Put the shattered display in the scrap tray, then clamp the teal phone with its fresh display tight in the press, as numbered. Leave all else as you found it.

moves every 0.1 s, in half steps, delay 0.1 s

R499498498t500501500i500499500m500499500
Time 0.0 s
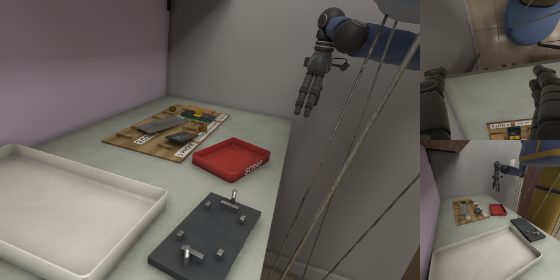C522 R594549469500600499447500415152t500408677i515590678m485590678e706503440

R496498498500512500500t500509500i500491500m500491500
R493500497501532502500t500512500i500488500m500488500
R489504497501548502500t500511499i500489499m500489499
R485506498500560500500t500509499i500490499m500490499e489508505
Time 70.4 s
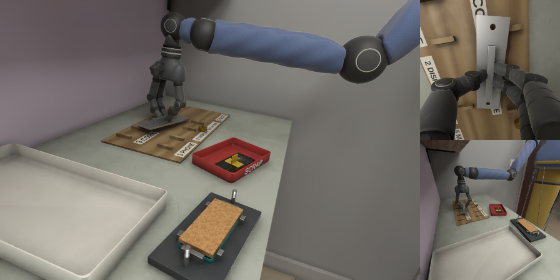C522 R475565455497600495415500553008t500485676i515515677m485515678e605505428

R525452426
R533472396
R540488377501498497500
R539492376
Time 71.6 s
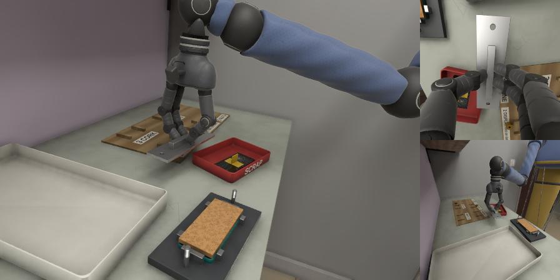C522 R497555386499600500413499549007t500485676i515515677m485515678e624519401

R541494375499496498500
R541494375499496498500
R539492378
R537492387501498497500
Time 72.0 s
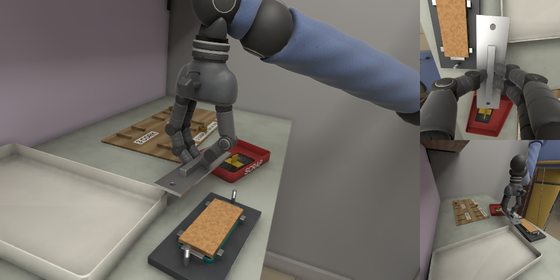C522 R506555359500600500412500547007t500485676i515515677m485515678e628520393

R531494404
R525496422
R516502453
R508506479
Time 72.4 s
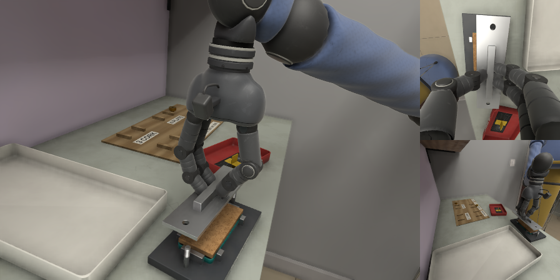C522 R513554338501600501412501547007t500485676i515515677m485515678e629520385

R504506495
R502502499
hold
hold
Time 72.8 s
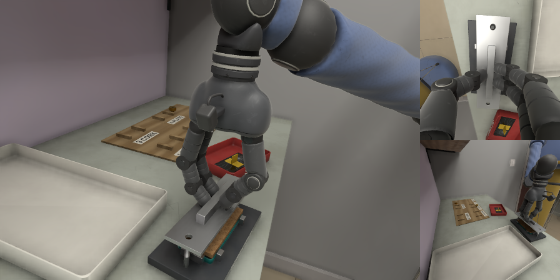C522 R513556335501600501412501547007t500485676i515515677m485515678e629520384

hold
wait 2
R502498499
hold
hold
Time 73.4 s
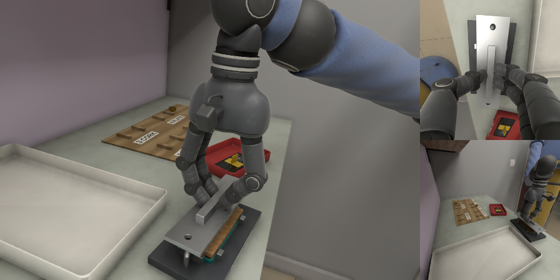C522 R513557335501600500412501547007t500485676i515515677m485515678e629520384

hold
R503498498501500502500
R503504498
R503506498
R503506498
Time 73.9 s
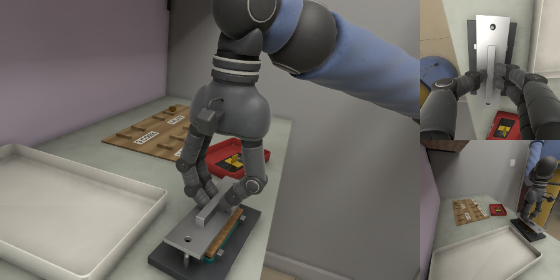C522 R513558335501600501412500547007t500485676i515515677m485515678e630520385

R503506498
R503506498
R503506498
R502506499
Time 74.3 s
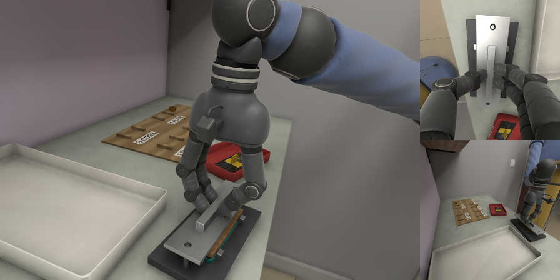C522 R514560335501600501412500547007t500485676i515515677m485515678e630520385

R502506499
R502506499
R502504499
R502504499
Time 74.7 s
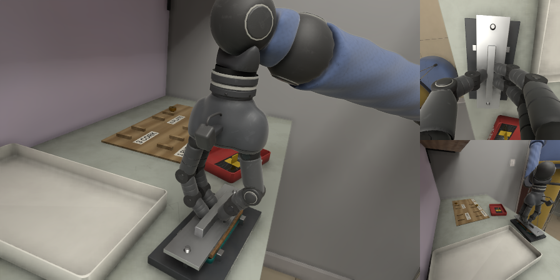C522 R514562335501600501412500547007t500485676i515515677m485515678e630521385

R503504498
R503504498
hold
hold
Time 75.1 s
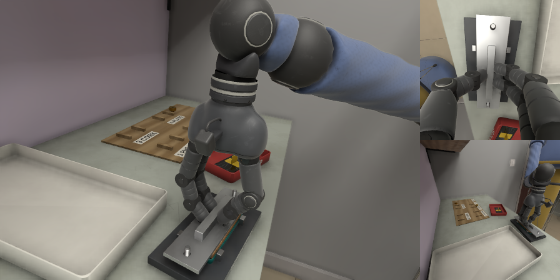C522 R514563335501600501412500547007t500485676i515515677m485515677e631521385

Rt500514494i500488496m500488496
Rt500503499i500497499m500497499
Rt500499500i500501500m500501500
Rt500498500i500502500m500502500
Rt500497500i500503500m500503500
Rt500495500i500505500m500506500
Rt500490500i500510500m500510500
Rt500489500m500508500
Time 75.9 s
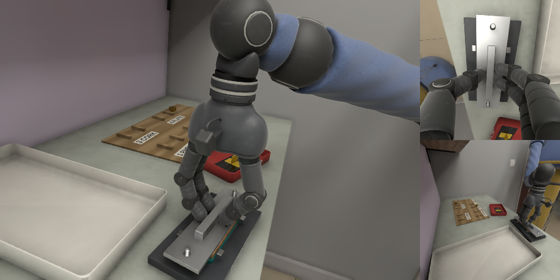C522 R514563335501600501412500547017t500480676i515519678m485520678e631521385

Rt500490500
Rt500495500i500504500m500503500
Rt500501501i500502501
R502496499i500502501
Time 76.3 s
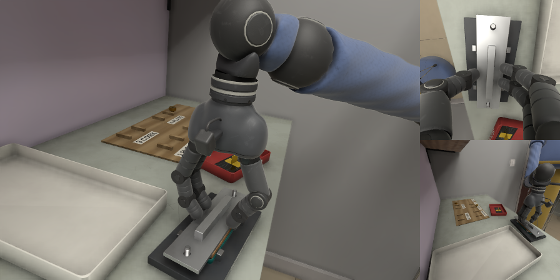C522 R514563335501600501412500547035t500469676i515527678m485526678e631521385

R502490499m500501501
R502476499m500499501
R501466506t500501500i500499500m500499500
R501466529501506502500
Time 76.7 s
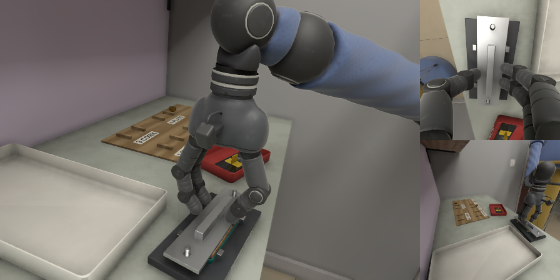C522 R514560335501600501412500547033t500472677i515528678m485527679e630521385

R500472561501512502500
R497484595500516500500
R494494618500518500500
R493500631500520500500
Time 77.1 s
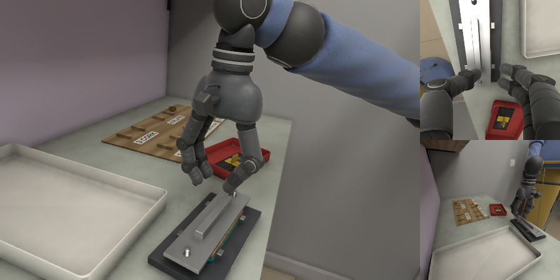C522 R513556351500600501416500555031t500472677i515527678m485526678e631522391

R494498630500522500500e506508545
R495500631502524499500e505506546
R494498630502524499500
R492498633503526501500
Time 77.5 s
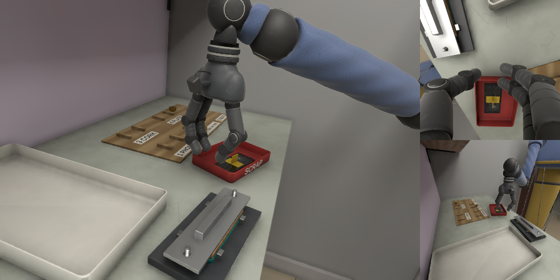C522 R511557380500600500427500568031t500472677i515527678m485526678e634525401

R492498633501526502500
R495498634501526502500
R495498631503524501500
R494498632503524501500
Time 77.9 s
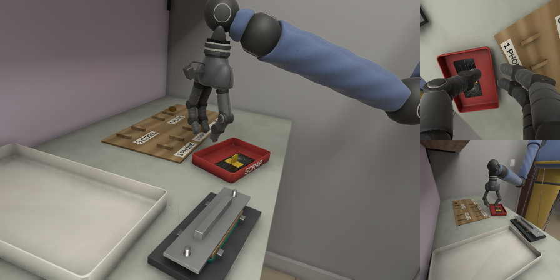C522 R509557409500600500441500581031t500472677i515527678m485526678e634525412

R494498630500522500500
R495500627500520500500
R495502615503518501500
R496504598503516501500
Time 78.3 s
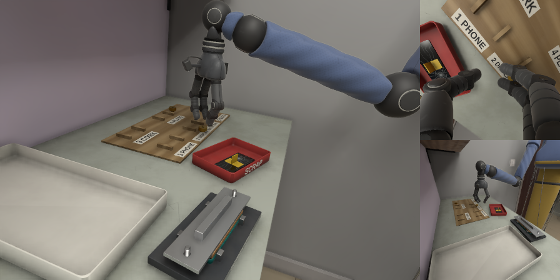C522 R507558438500600499455501589031t500472677i515527678m485526678e632524422

R499510571503512501500
R499516540
R501518513
R503512501
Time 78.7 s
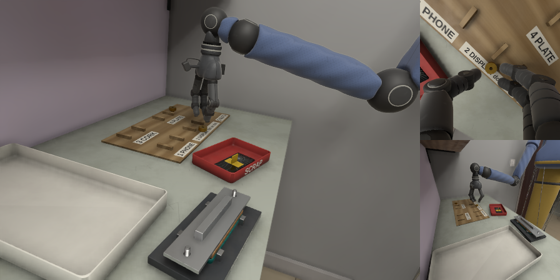C522 R506561452500600500462500592031t500472677i515527678m485526678e631523428

hold
hold
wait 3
R502496496
hold
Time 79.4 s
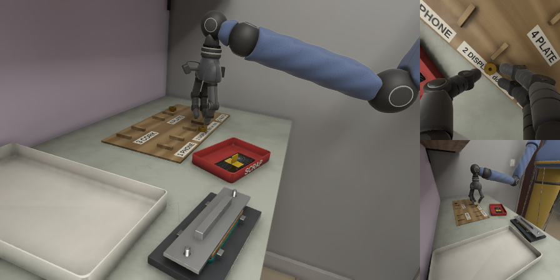C522 R506562452500600501462499592031t500472677i515527678m485526678e632523429

hold
hold
R503508498498502501500
R503520498
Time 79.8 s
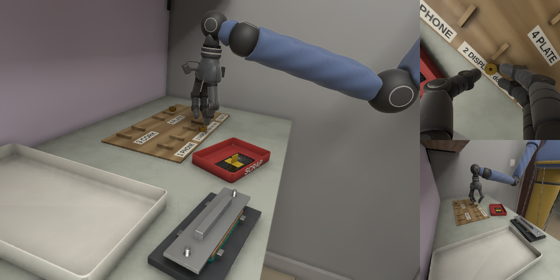C522 R506563452500600500462499592031t500472677i515527678m485526678e632523429

R505528497499500498500
R503530498
R502524499
R502516499
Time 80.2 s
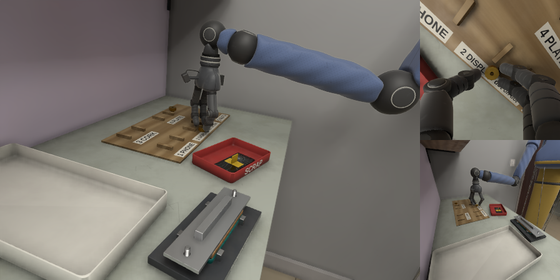C522 R506569451500600499462501592031t500472677i515527678m485526678e632524427

hold
hold
hold
hold
Rt500505500i500495500m500496500
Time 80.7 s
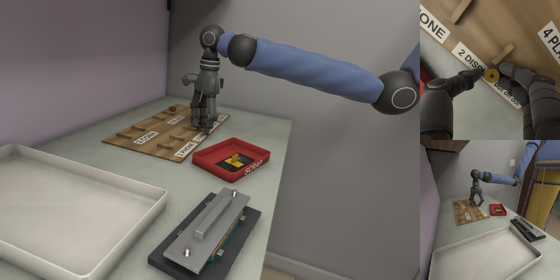C522 R506571451500600500462501593031t500472677i515527678m485526678e633524427

Rt500506500i500494500m500495500
hold
Rt500506500i500494500m500495500
Rt500501500i500494500m500495500
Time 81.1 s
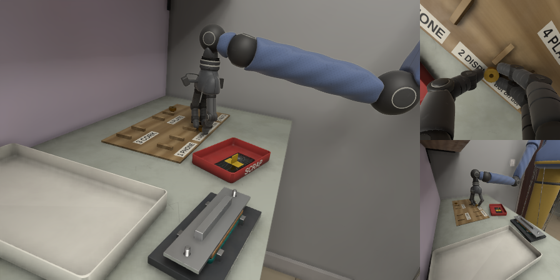C522 R506571451500600500462501593022t500478677i515521678m485522678e633524427

Ri500494500m500501500
Rt500505498i500498499m500497499
Rt500512496i500495498m500494498
Rt500516494i500492496m500490497
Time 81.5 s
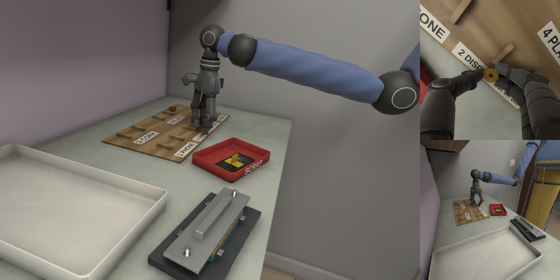C522 R506571451500600500462501593019t500478677i515519679m485522678e633524427

Rt500511496i500492497m500492497
Rm500491497
Ri500491497
hold
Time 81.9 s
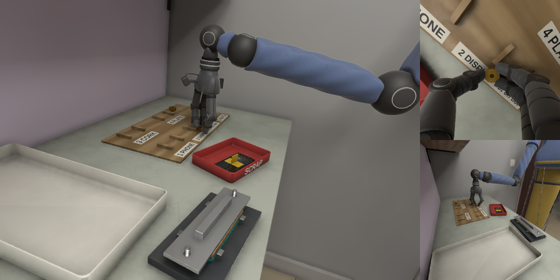C522 R506571451500600500462501593017t500481676i515519678m485521678e633524427

hold
R502482499
R502466496501498502500
R502448485501490502500
R502440468500482500500
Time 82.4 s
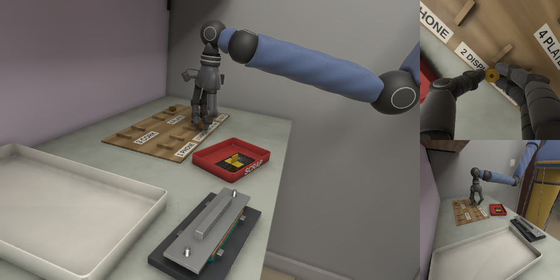C522 R506567451500600500461500592017t500481676i515519678m485521678e633524427

R500448434500476500500t500511496i500490496m500490497
R498466401500470500500t500513495i500489496m500489496
R499482379501466497500t500514495i500488496m500488496e491500447
R498490373499464498500
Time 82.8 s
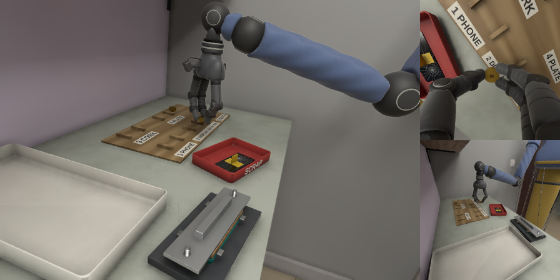C522 R506558435499600500443500582016t500481676i515519678m485521678e632524423

R498494373500462500500
R499494372500458500500
R500494373500456500500
R500492373497454499500
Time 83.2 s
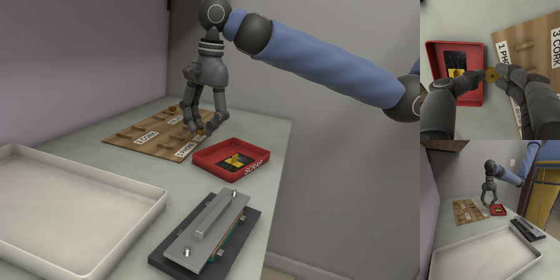C522 R505557407500600501421500562016t500481676i515519678m485521678e632524412

R498494370497454499500
R498494370500454500500
R499494372500454500500
R498492373498454501500
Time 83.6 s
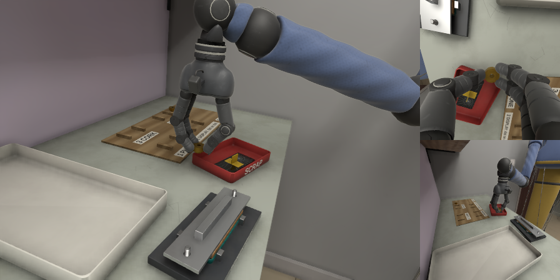C522 R505557379500600501405500531016t500481676i515519678m485521678e630523400

R498494370497456499500
R499494372499458498500
R499492374500460500500
R499494372498462501500
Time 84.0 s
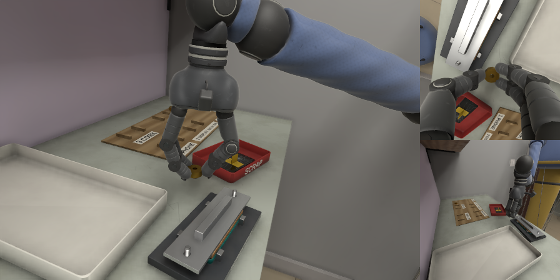C522 R504556352501600501400501498016t500481676i515519678m485521678e626519388

R499494379498464501500
R501494385498468501500
R500496404498474501500
R500498423498480501500
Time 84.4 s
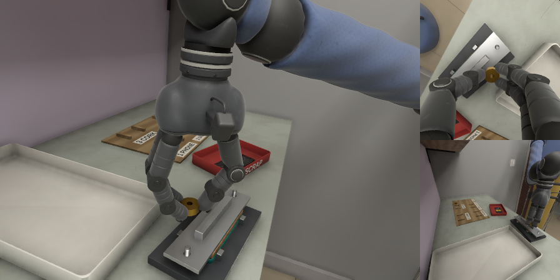C522 R504556326501600501404501473016t500481676i515519678m485521678e621513377

R502504452498488501500
R502506473
R501506490
R502502496
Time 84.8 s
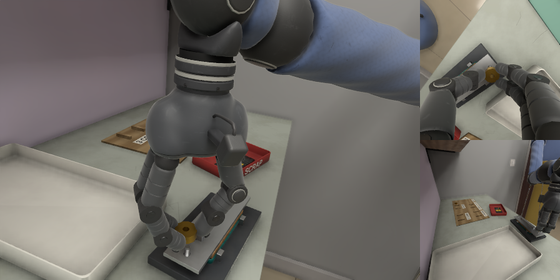C522 R504557317500600501406501466016t500481676i515519678m485521678e619510372

hold
hold
hold
R503500501
R505502501
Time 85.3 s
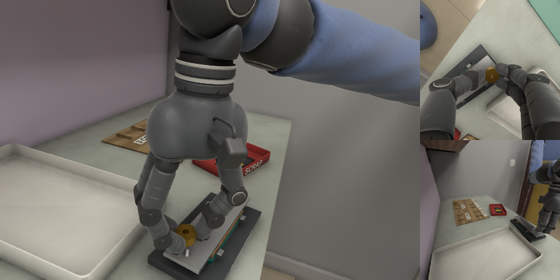C522 R504558317500600500406500466016t500481676i515519678m485521678e619510372

R510506501
R509506499
R504506500
R502506499
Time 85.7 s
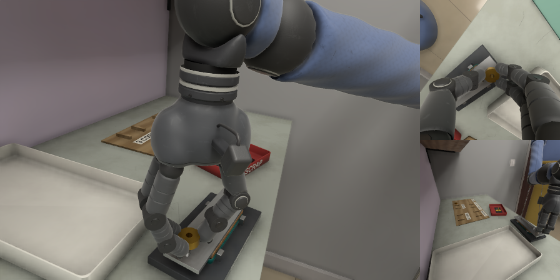C522 R505559317500600500406500466016t500481676i515519678m485521678e620511373

R501508497
R502508496
R503508498
R503504501
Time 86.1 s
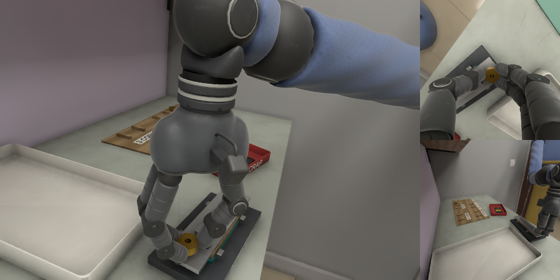C522 R505562317500600500406500466016t500481676i515519678m485521678e620511373

hold
hold
R502500499500522500500
R502500496500548500500i500488495
R502498496500568500500
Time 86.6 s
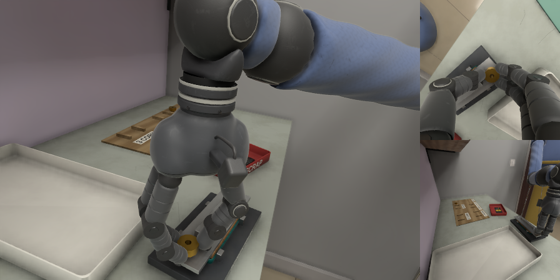C522 R505562317500600500404500471016t500481677i515518678m485520678e621511373

R502498496502582499500
R501500497502590499500
R501500497500588500500
R501498497501574502500
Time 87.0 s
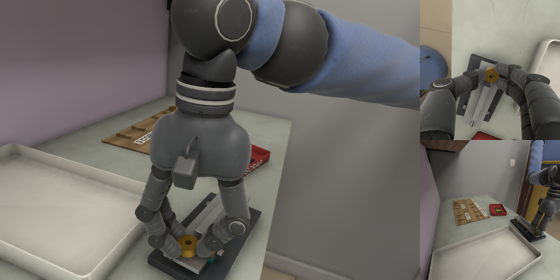C522 R505562316501600500404501529016t500481677i515518678m485520678e620511375

R501498497501556502500
R502498499500532500500
R502498499
hold
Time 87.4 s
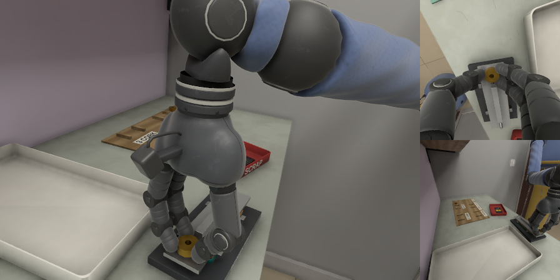C522 R505562316501600500425501566016t500481677i515518678m485520678e619511375

hold
Rt500507497i500494498m500494498
R502496499t500501500i500499500m500499500
R502490499t500498500i500501500m500502500
R503482498t500498500i500503500m500503500
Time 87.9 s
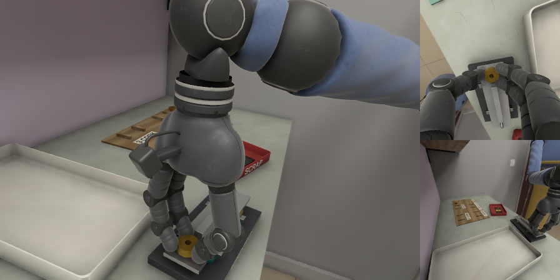C522 R505562316501600500425501566018t500479677i515519678m485521678e619511375

R503476498t500497500i500504500m500504500
R503472498t500495500i500505500m500504500
R502482499i500504500m500502500
R502492499
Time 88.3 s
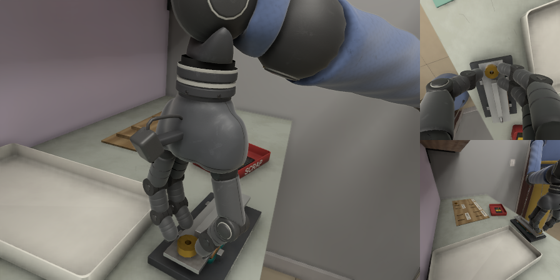C522 R505558316501600500425501566027t500475677i515524678m485525678e618510375

hold
hold
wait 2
R503494498500478500500t500506499i500495500m500495500
R505494497500452500500
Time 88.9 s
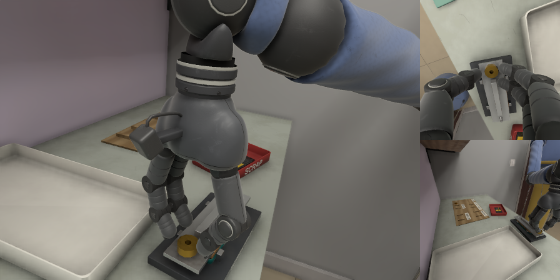C522 R505558316501600500425501566030t500473677i515525678m485526678e618510375

R504496500500430500500t500506500i500495500m500495500
R504498502500416500500t500505500i500495500m500495500
R503498501500410500500t500505500i500495500m500495500
R503496501500410500500t500505500i500495500m500495500
